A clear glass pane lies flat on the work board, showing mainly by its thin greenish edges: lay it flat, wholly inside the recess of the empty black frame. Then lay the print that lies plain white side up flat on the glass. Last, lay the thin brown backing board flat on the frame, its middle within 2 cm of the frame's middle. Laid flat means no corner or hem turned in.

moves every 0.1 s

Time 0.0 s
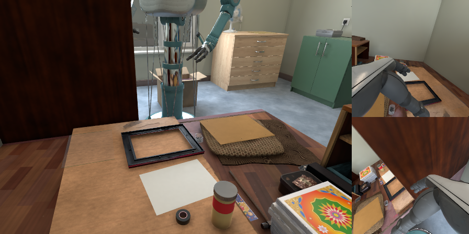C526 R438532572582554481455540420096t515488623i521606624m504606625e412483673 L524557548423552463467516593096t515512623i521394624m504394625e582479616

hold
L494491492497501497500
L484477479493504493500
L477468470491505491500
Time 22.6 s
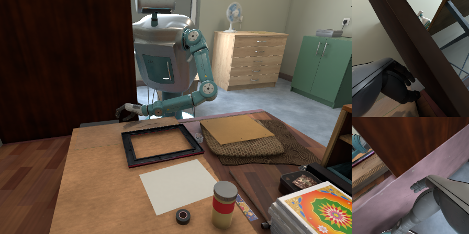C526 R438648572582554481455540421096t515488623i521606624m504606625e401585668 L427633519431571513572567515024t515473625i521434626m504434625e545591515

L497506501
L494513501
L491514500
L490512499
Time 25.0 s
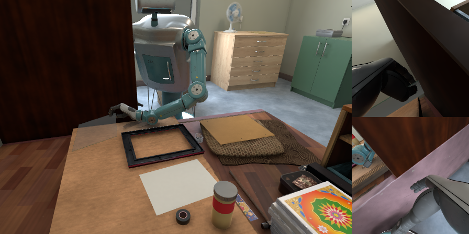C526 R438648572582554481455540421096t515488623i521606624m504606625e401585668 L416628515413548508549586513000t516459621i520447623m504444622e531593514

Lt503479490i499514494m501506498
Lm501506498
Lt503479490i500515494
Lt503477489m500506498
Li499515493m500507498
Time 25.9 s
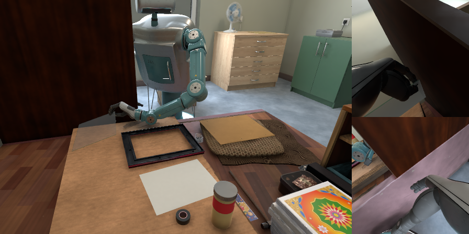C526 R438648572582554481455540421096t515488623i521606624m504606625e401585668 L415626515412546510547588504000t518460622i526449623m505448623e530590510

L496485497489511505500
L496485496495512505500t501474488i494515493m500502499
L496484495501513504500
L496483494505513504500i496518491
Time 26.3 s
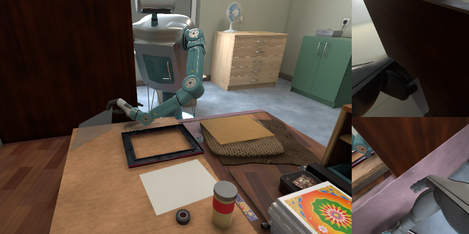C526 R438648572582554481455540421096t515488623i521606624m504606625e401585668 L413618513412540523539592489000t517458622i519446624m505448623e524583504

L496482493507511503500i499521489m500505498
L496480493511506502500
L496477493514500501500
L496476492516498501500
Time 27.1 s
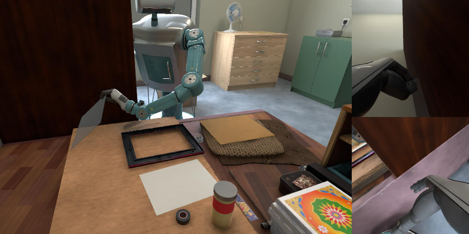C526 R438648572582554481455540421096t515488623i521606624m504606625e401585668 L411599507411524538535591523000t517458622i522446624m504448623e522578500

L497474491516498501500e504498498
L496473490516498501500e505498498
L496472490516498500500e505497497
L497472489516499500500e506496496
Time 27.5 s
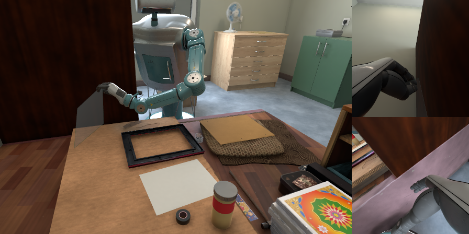C526 R438648572582554481455540421096t515488623i521606624m504606625e401585668 L409586502409514540533581548000t517457622i522446624m504448623e525577499

L498472489516499500500e506496497
L497471489517499500500e505497498
L497471489516499500500e505498499
L498472489516499500500t502477489i498522489e505500499
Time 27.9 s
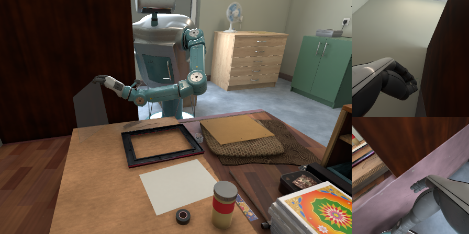C526 R438648572582554481455540421096t515488623i521606624m504606625e401585668 L408574497409505540533567567000t517458622i522446625m504448623e527575498

L500472489515498500500e506502501
L503471489510495500500e508505504
L507470487505492501500
L510472486503491501500
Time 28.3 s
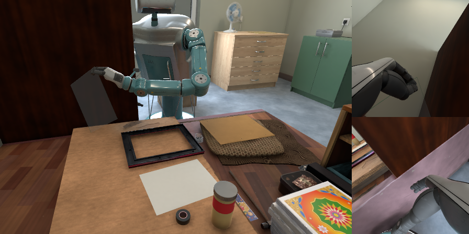C526 R438648572582554481455540421096t515488623i521606624m504606625e401585668 L409563493406500535528557577000t517458622i519446625m504450623e531578500

L513474485502490501500e510507505
L517481485501487501500t501477489i500523488m500502499e513500501
L521489484500485501500e516497499
L524496484499484501500
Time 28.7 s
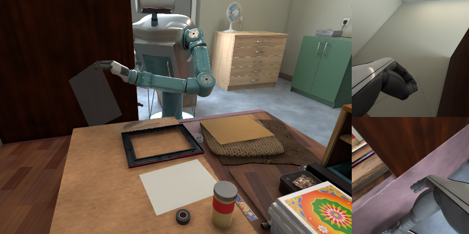C526 R438648572582554481455540421096t515488623i521606624m504606625e401585668 L417554484401498514511556582000t517458622i520446625m504449623e537579501

L525498483499483501500
L525498484499484501500
L524498484499484501500
L524498483499484500500
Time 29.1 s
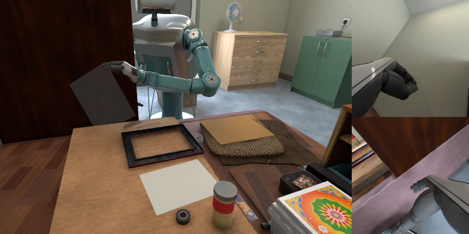C526 R438648572582554481455540421096t515488623i521606624m504606625e401585668 L427554477400498493493557582000t517458622i520446625m504449623e543579502

L525498483500484500500
L525497483499484501500
L524498484499484501500e506502503
L524498484499483501500e505501503
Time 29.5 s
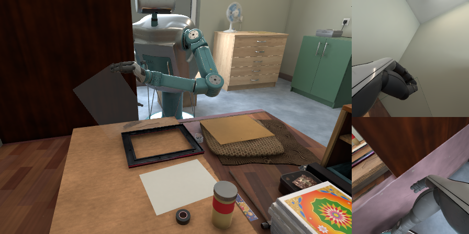C526 R438648572582554481455540421096t515488623i521606624m504606625e401585668 L439553468406497467471557577000t517458622i520446625m504449623e547580504

L525498485499483501500t500477489i499524487e504502504
L527499488499484500500
L529500492499484500500
L530501495500484500500
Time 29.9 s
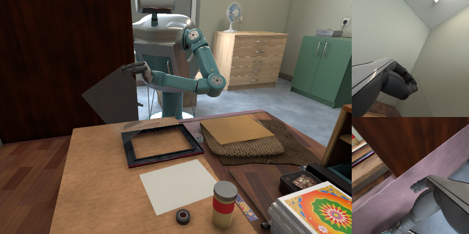C526 R438648572582554481455540421096t515488623i521606624m504606625e401585668 L451553463417497445453558567000t517458622i521446625m504449623e550581506

L531501496500483500500
L532501497499483499500
L532501497499484499500
L532501497499484499500e507501504
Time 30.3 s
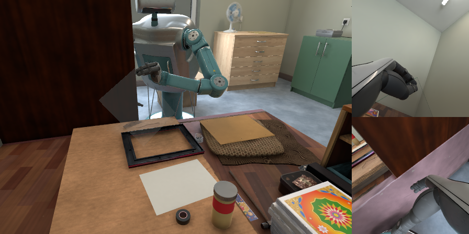C526 R438648572582554481455540421096t515488623i521606624m504606625e401585668 L464554461430498429441558556000t517458622i521446625m504449623e554583509

L532501497499484499500t499478489e506501503
L531502496499484499500e505502504
L531502496499483500500e504502505
L532501496499483500500
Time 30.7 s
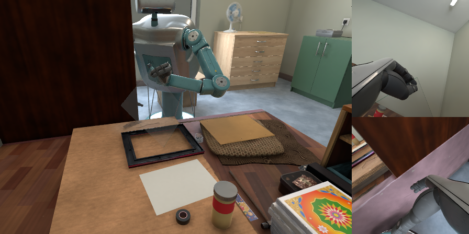C526 R438648572582554481455540421096t515488623i521606624m504606625e401585668 L481555458452498412429559538000t517458622i521446625m504449623e556583511

L531501496500484499500
L531502496500484499500
L529501496499484499500
L518500498499490499500
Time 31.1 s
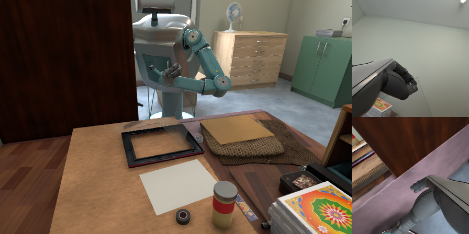C526 R438648572582554481455540421096t515488623i521606624m504606625e401585668 L493556456471498404423560522000t517458622i521446625m504449623e559584513

L506500499
hold
hold
L505502507e503508510
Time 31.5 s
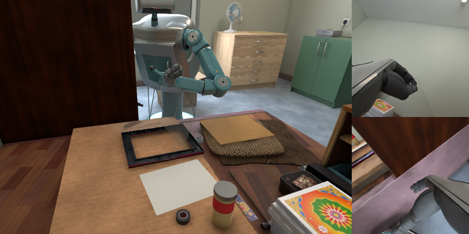C526 R438648572582554481455540421096t515488623i521606624m504606625e401585668 L495556456474498404423560520000t516458622i521446625m504449623e559584513

L510504513e508511517
L512505516e511507516
L511505515e510505515
L509506513e508506517
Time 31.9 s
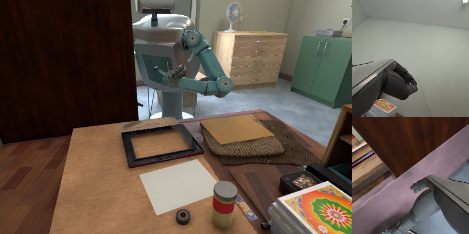C526 R438648572582554481455540421096t515488623i521606624m504606625e401585668 L500559463474499404423560520000t516458622i521446625m504449623e563588520

L508507511
L506507508
L504508505t499478490i498525486m500503499
L503508504
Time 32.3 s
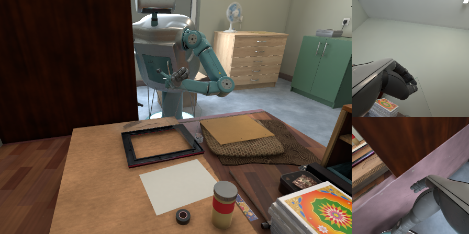C526 R438648572582554481455540421096t515488623i521606624m504606625e401585668 L502561466474498404423560520000t516458622i521446625m504449623e566588525

L503507504
hold
hold
hold
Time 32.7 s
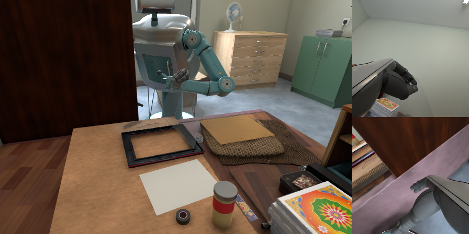C526 R438648572582554481455540421096t515488623i521606624m504606625e401585668 L503563467474498404423560520000t516458623i522447625m504449624e567589526

hold
hold
hold
hold
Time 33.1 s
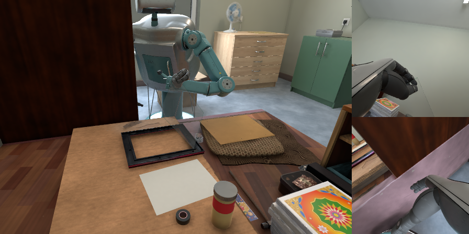C526 R438648572582554481455540421096t515488623i521606624m504606625e401585668 L503563467474498404423560520000t516458623i522447625m504449624e567589526

hold
hold
hold
hold
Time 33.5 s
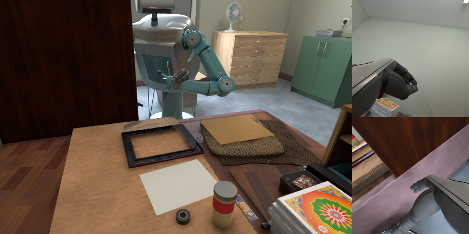C526 R438648572582554481455540421096t515488623i521606624m504606625e401585668 L503563467474498404423560520000t516458623i522447625m504449624e567589526

L500500501
L500500502
L499501503
L499501504e498506506
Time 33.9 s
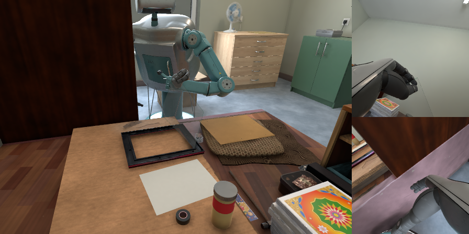C526 R438648572582554481455540421096t515488623i521606624m504606625e401585668 L502564468474498404423560520000t516458623i522447625m504449624e567589526

L499501504e498508510
L500501505e498506509
L500501505
L499501504
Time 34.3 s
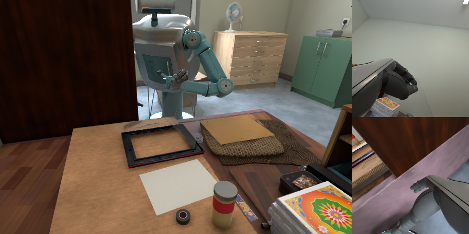C526 R438648572582554481455540421096t515488623i521606624m504606625e401585668 L502564470474498404423560520000t516458623i522447625m504449624e566591530

L499500503
L500500502
L500500501
hold
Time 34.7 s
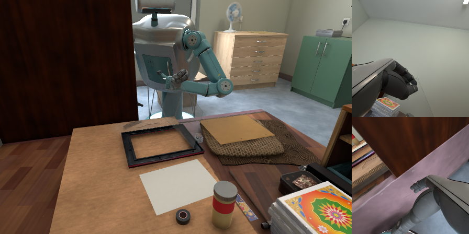C526 R438648572582554481455540421096t515488623i521606624m504606625e401585668 L502565470474498404423560520000t516458623i522447625m504449624e566592530

hold
hold
hold
hold
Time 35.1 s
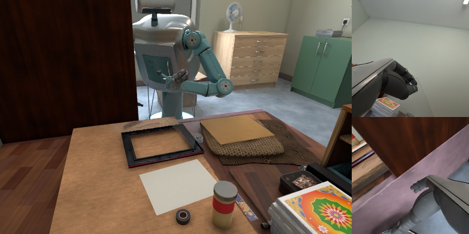C526 R438648572582554481455540421096t515488623i521606624m504606625e401585668 L502565470474498404423560520000t516458623i522447625m504449624e566592530

hold
hold
hold
hold
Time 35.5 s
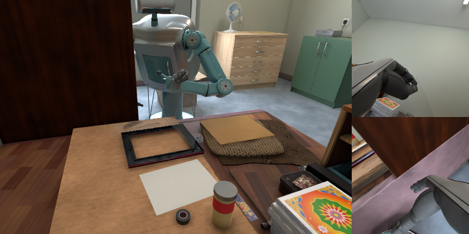C526 R438648572582554481455540421096t515488623i521606624m504606625e401585668 L502565470474498404423560520000t516458623i522447625m504449624e566592530

hold
hold
Lt498478490i497525486
hold
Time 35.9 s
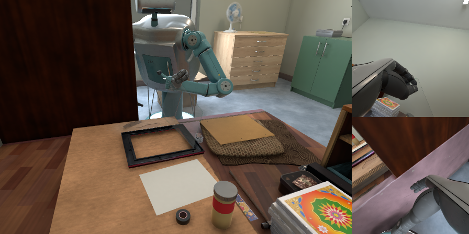C526 R438648572582554481455540421096t515488623i521606624m504606625e401585668 L502565470474498404423560520000t516459623i521447625m504449624e566592530

hold
L500500501
L501500501
L501500502
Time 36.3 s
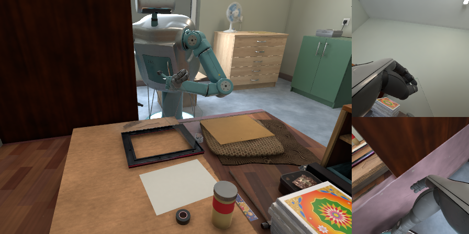C526 R438648572582554481455540421096t515488623i521606624m504606625e401585668 L502565471474498404423560520000t516459623i521447625m504449624e566592530

L501500502
L501501502
L501501502
L501501501
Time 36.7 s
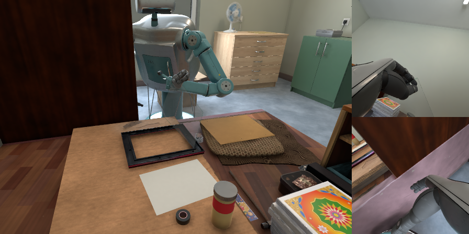C526 R438648572582554481455540421096t515488623i521606624m504606625e401585668 L503565471474498404423560520000t516459623i521447625m504449624e567592531

L500501501
L500501500
L500502500
hold
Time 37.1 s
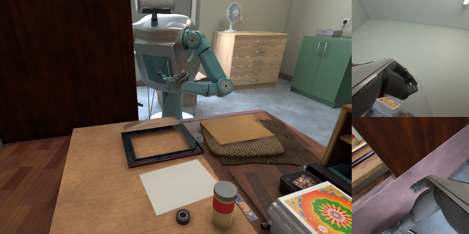C526 R438648572582554481455540421096t515488623i521606624m504606625e401585668 L503566471474498404423560520000t516459623i521447625m504449624e567592531

L500501500
hold
hold
L487505499500500495500
L473509497500500491500
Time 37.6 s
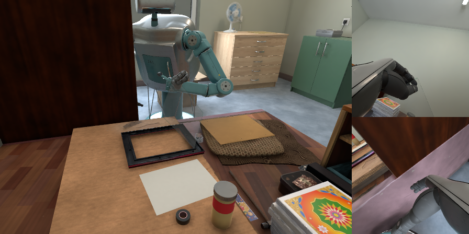C526 R438648572582554481455540421096t515488623i521606624m504606625e401585668 L502567471474498404423561520000t516459623i521447625m504449624e565593531

L467512496500500489500
L468513497500500489500
L469515497501500489500
L470516496501501489500e479506496
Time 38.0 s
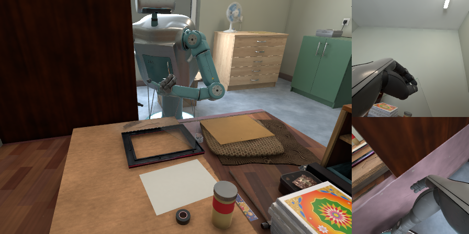C526 R438648572582554481455540421096t515488623i521606624m504606625e401585668 L487573470475504403435573520000t516459623i521447625m504449624e554598530

L471517497501501489500e481504495
L472518497501501489500
L473520497501501489500
L474521497501501490500
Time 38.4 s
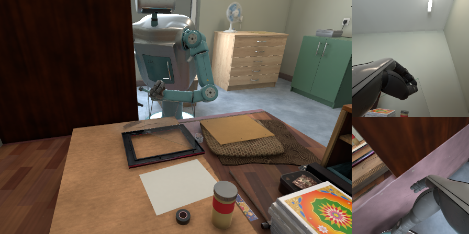C526 R438648572582554481455540421096t515488623i521606624m504606625e401585668 L475581468475509404447582522000t516459623i521447624m504449624e546600529

L476522497501501490500
L477524497501501489500
L478525497501500489500
L479526497501500489500e483501498
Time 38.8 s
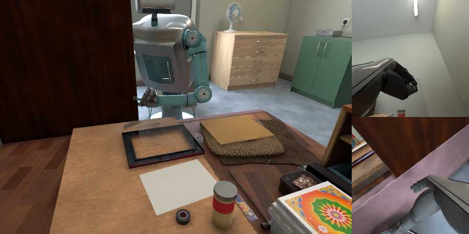C526 R438648572582554481455540421096t515488623i521606624m504606625e401585668 L465592467477514404461589523000t516459623i521448624m504448624e538602530

L480527497501501489500
L482528496501501490500
L483529497502501490500
L486528498502501490500
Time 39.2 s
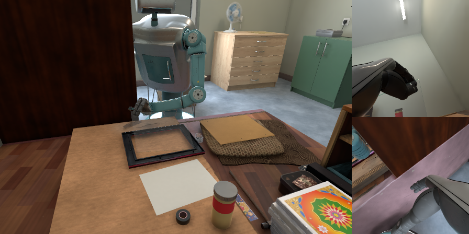C526 R438648572582554481455540421096t515488623i521606624m504606625e401585668 L457604466479520404475594525000t515459623i521448624m504448624e530603530

L492517499
L497506499500501498500t500478490i498524486
hold
L500499500
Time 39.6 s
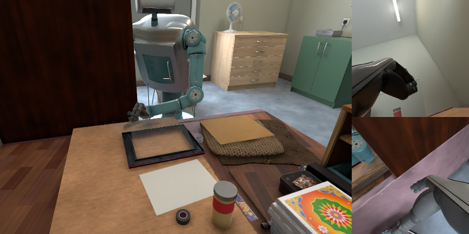C526 R438648572582554481455540421096t515488623i521606624m504606625e401585668 L454609465480521404480595525000t515459623i521448624m504448624e528603530

L500500501501501499500
L499505503503502498500
L498509505505503496500
L498511506505504495500
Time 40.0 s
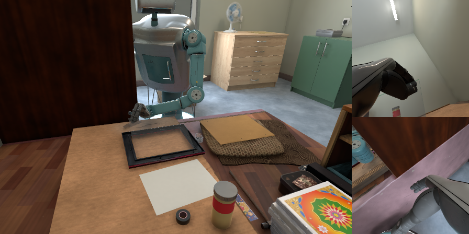C526 R438648572582554481455540421096t515488623i521606624m504606625e401585668 L454610466479525405483594528000t515459623i520448624m504448624e530603531

L498512507506504494500e508500499
L498512507506504494500
L498511506506504494500
L499511505505503495500
